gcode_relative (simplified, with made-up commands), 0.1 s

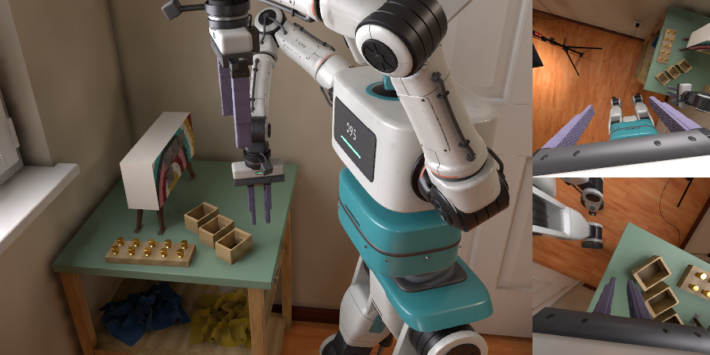R 273 -299 849, 0 1 -100, 100 -9 0, 26. L 372 26 1275, 0 0 -100, 0 -100 0, 128. Base. Camera 496 835 1630, -18 -85 -49, -97 23 -4

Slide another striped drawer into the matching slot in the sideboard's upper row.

M100 (base) 0.0 0.0 -1.7
